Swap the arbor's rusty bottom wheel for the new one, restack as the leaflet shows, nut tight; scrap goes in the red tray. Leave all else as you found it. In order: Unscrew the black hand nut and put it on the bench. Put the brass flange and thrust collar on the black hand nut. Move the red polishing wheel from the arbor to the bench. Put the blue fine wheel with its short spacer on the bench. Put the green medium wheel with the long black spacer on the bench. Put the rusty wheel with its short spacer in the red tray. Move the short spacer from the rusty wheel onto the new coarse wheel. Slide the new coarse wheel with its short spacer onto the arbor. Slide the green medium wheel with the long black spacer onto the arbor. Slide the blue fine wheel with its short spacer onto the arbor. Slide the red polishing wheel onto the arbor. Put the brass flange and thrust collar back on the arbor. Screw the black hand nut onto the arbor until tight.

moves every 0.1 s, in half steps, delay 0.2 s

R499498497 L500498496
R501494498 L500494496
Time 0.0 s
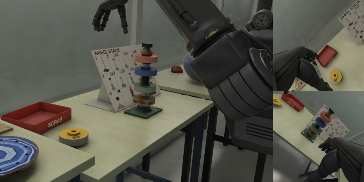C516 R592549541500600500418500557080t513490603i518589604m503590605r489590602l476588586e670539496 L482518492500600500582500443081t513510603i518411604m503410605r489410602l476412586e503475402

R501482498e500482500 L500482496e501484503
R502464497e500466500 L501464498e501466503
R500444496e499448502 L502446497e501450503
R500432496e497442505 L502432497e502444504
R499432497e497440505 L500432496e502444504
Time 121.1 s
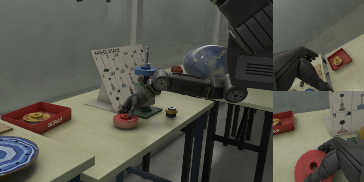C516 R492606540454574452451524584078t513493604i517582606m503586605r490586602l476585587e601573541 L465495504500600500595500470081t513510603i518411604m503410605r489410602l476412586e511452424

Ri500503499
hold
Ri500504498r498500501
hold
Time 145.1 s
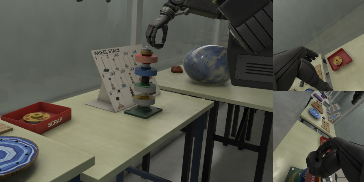C516 R522533566501600500426500433040t512515604i518567605m504568605r490561602l477563592e610502580 L465495504500600500595500470081t513510603i518411604m503410605r489410602l476412586e511452424

R461510540501478503500
hold
R493504505502494501500t503529491m500489498
R501500498
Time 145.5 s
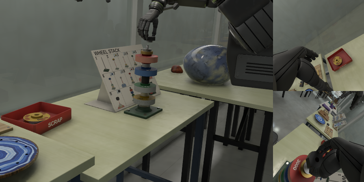C516 R514530578500600499441499420040t512515604i518567605m504568605r490561602l477563592e597490580 L465495504500600500595500470081t513510603i518411604m503410605r489410602l476412586e511452424

hold
hold
hold
hold
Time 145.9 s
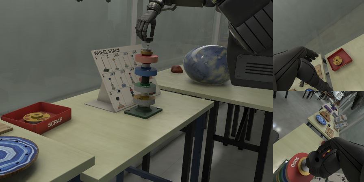C516 R513531579499600500443499418040t513515604i518567605m503568605r490561602l477563592e595489579 L465495504500600500595500470081t513510603i518411604m503410605r489410602l476412586e511452424

hold
R505498496
hold
hold
hold
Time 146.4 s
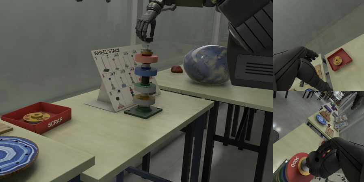C516 R513531579500600500443499418040t513515604i518567605m503568605r490561602l477563592e595489579 L465495504500600500595500470081t513510603i518411604m503410605r489410602l476412586e511452424

hold
R501504498
R500510500
R500516500
R501518498
